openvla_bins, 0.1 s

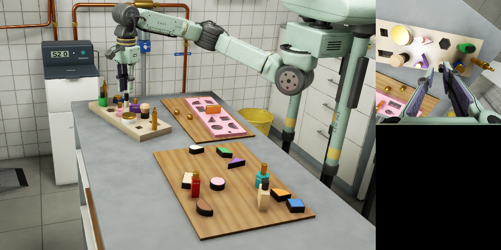R -213 -134 1345, -5 91 41, -77 -30 57, 20. Base. Camera 545, 5 -91 -41

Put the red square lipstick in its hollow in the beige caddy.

135 130 112 128 128 128 52 128 128 128
